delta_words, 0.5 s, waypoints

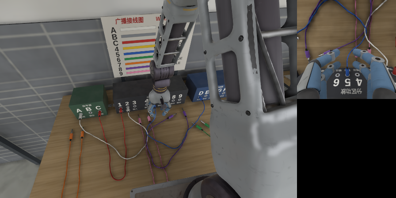R 49 545 426, 0 100 -3, -98 0 -19, 31, tips 19 -24 147, 18 24 147, -18 24 147, -18 -24 147. Base. Head -10 47. Camera 637, 0 73 69, 100 0 0

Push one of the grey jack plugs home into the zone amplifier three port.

R right 197 near 26 tipnear 1 close 1t500500500i500500500m500500500r500499500 B500500500
